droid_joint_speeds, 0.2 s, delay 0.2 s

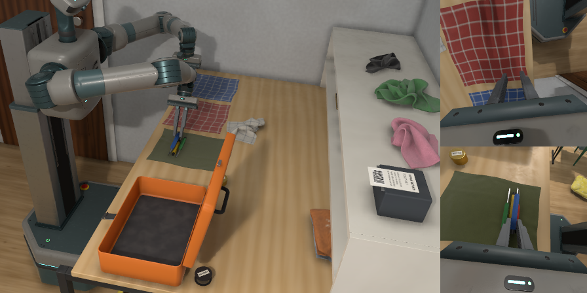R joints 102 -12 -116 89 -73 97 5, 483 41 36, -1 -57 -82, -100 0 0, 17. L joints 81 71 -72 131 94 -99 -30, 438 364 97, 0 -1 -100, -100 0 0, 36. Torso joints 587. Base. Camera 875 -1472 1068, -11 81 -57, 98 18 6

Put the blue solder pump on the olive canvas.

[-0.01, -0.02, -0.02, -0.03, -0.02, 0.00, -0.01, 1.00, 0.00, 0.00, 0.00, 0.00, 0.00, 0.00, 0.00, 0.72, 0.000, 0.000, 0.000, 0.00]
